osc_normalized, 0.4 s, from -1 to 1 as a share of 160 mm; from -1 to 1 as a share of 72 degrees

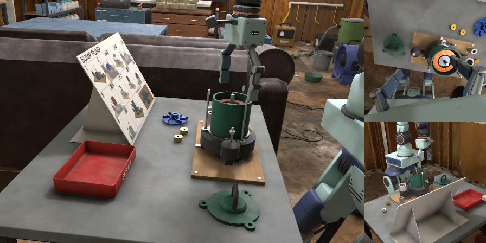R 345 -101 208, 1 1 -100, 25 -97 -1, 136. Base. Camera 572 711 481, -10 -91 -40, -99 9 5

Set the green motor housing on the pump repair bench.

[-0.059, -0.374, 0.022, -0.003, -0.003, -0.310, -0.98, 0.000, 0.000, 0.000]
